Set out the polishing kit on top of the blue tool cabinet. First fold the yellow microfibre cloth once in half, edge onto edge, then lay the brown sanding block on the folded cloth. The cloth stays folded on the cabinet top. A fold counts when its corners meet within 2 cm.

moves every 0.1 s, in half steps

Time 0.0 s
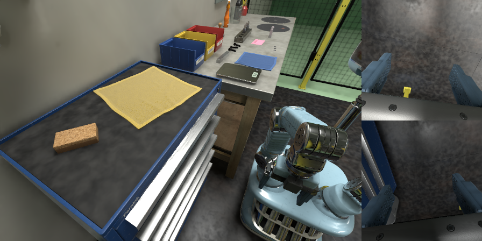C541 R572627311500600500587500451094e598610375 L660630262500600500587500451094e708611311

R500498502 L500498502
R500494502 L500492502
R500482502e500486498 L500482502e498486498
R500466502e500468500 L500466502e500468500
R500450502e500454498 L502450502e500454500
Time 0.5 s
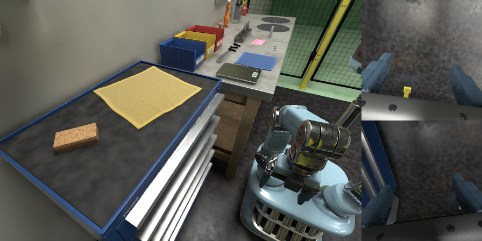C541 R572624311500600500587500451094e598607374 L660627262500600500587500451094e708609311

R500438502e505452491 L502440502e494452497
R502438500e505452491 L502440500e494452497
R502442500e504450496 L500442500e494450499
R502446502e502450500 L500444502e496450500
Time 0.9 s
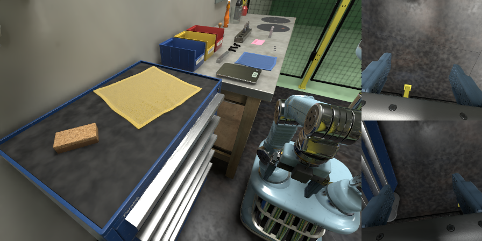C541 R572613311500600500587500451094e598598373 L660616262500600500587500451094e707600311

R500446502e502450500 L500444502e498450500
R500448502e498450500 L500448502e502450498
R500448502e498452500 L500450502e502452498
R500448502e498452500 L500448502e500452498
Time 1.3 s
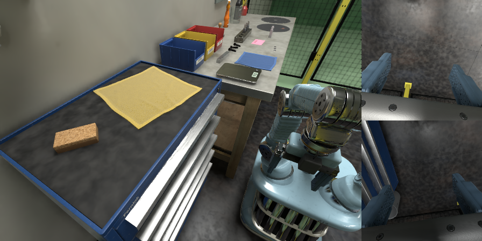C541 R572604311500600500587500451094e598588373 L660606262500600500587500451094e707590311

R502452502e496452502 L502452502e502450502
R502466502e495456509 L502464502e506456503
R500482502e497474506 Le506474503
hold
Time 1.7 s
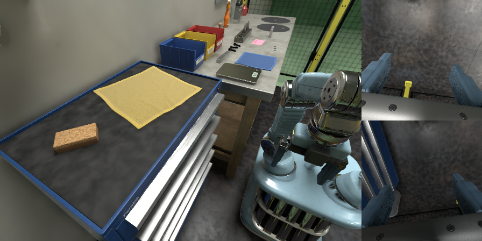C541 R572597311500600500587500451094e598580375 L660600262500600500587500451094e708582312

hold
hold
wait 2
R500496502
R494496501500496502500
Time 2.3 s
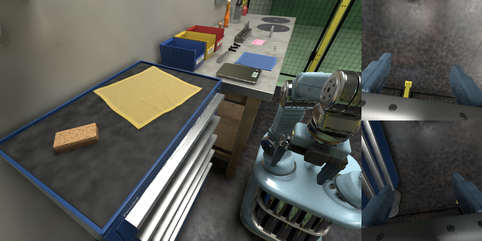C541 R572597311500600500587500451094e598580375 L660600262500600500587500451094e708582312

R480498498499490508500
R464500498500482514500
R447498498500474518500e485504494
R429496498503466524500e479506490
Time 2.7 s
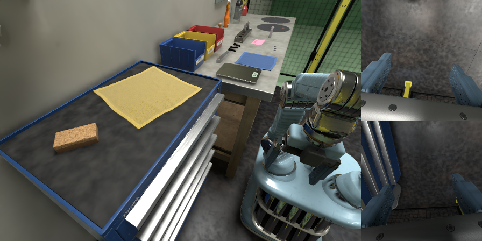C541 R566597311493600500592507461094e597580374 L660600262500600500587500451094e708582311

R413494500507458527500e477508491
R400492503512452533500e477508491
R388486506516446536500e473510491
R377478514521442542500e471512493
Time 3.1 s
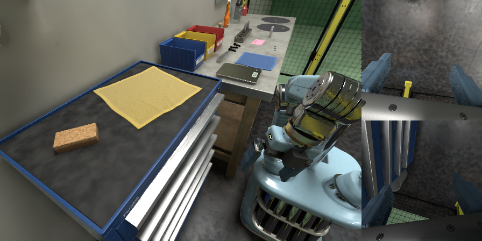C541 R547596311473596501596527490094e592582372 L660600262500600500587500451094e708582312

R369472521529442543500e469512495
R364464529537440544500e465514496
R363456537545442543500e464512498
R366448547551444541500e464514502
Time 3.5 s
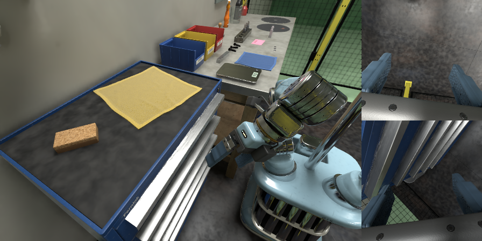C541 R522591316447585506581548534094e585584371 L660600262500600500587500451094e708582312

R371442557557448538500e464514506
R378438564560454536500e465514508
R391438569564460533500e469514512
R403436571564468529500e471512513
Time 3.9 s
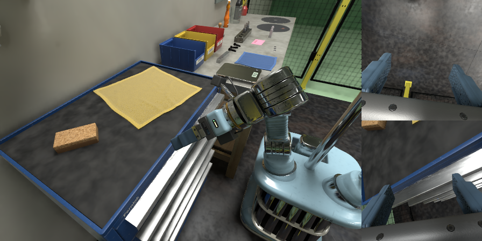C541 R499581327427567515554542573094e579587372 L660600262500600500587500451094e708582312

R417438572561474523500e473510513
R431440568557480520500e475508513
R445448563552484516500e481506514
R456454555544490513500e485508512
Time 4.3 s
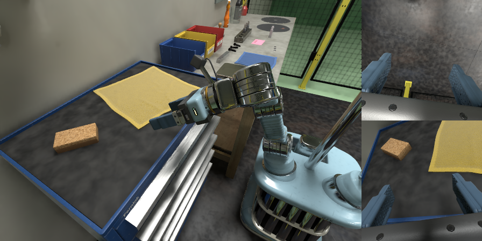C541 R485570339417549526537516591094e574589375 L660600262500600500587500451094e708582312

R469464544535494508500e487506508
R479474530525496505500
R490484517
hold
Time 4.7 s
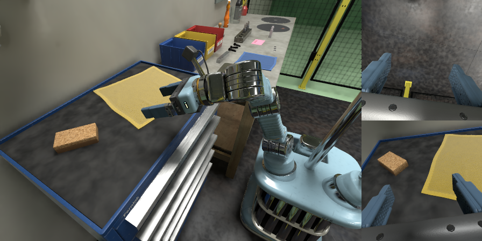C541 R480566346414540531534500594094e573589376 L660600262500600500587500451094e708582312

R502494502500500502500
hold
hold
R502498502500500500500
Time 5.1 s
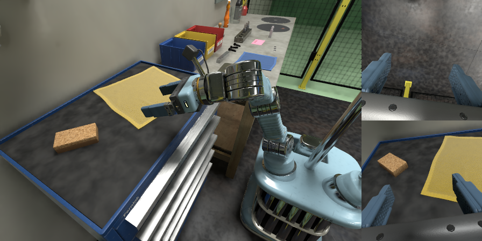C541 R480565346414540531534500594094e573589376 L660600262500600500587500451094e708582312

hold
R496504504500500498460
R485522508497500494460
R471542513497500490460
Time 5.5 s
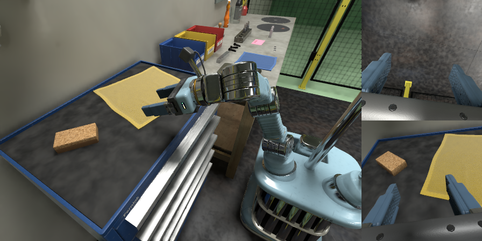C541 R478568347415542531534500594067e572589377 L660600262500600500587500451094e708582312

R462558516494500487460
R460564519494500487468
R458566519494500487500
R462562518496500486500
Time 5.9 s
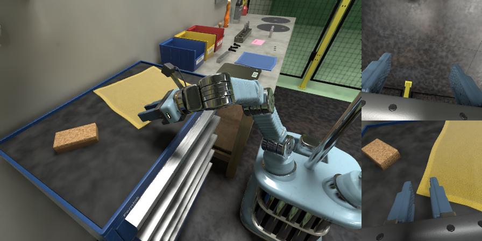C541 R470581350419550530534500594028e569591379 L660600262500600500587500451094e708582312

R466552516494500487500
R475538513497500490500
R487520510
R496506504500500498500
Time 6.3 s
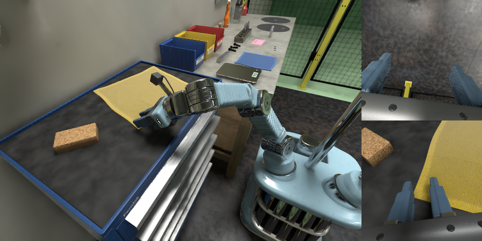C541 R465588352422555529534499594028e566593380 L660600262500600500587500451094e708582312

R502496502
hold
hold
R502500502
R502504502
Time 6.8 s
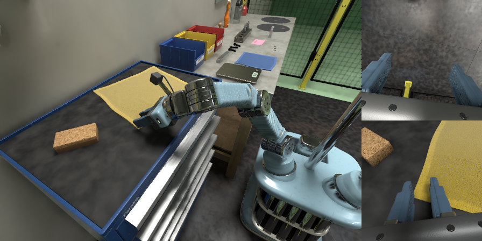C541 R465588352422556529534500594028e566593380 L660600262500600500587500451094e708582312

R502508502
R502508502
R500510502
R500510502
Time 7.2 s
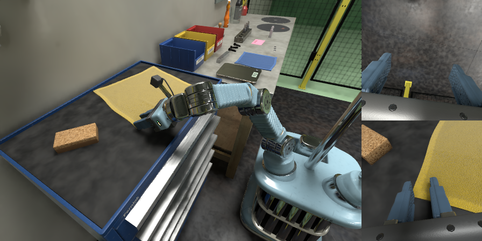C541 R465590352422555529534500594028e566593381 L660600262500600500587500451094e708582312

R502512502
R500496502
hold
hold
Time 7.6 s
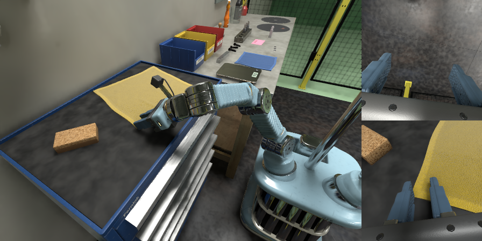C541 R465590352422555529534500594028e566593381 L660600262500600500587500451094e708582312

hold
hold
hold
R502498504500500500494
R505500506500500500490
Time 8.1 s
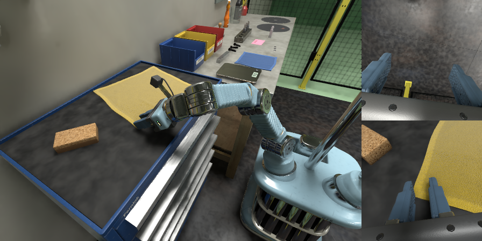C541 R465590353422555529534500594019e566593381 L660600262500600500587500451094e708582312

R505500506
R505500506500500500493
R503500506
R503500506500500500495
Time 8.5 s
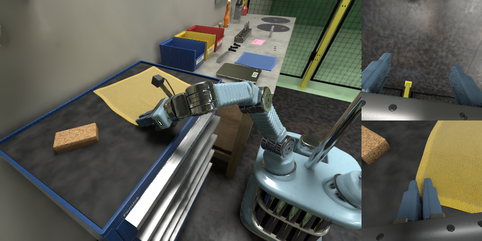C541 R465590353422555529534500594005e567592383 L660600262500600500587500451094e708582312

R503500506500500500495
R503500506
hold
hold
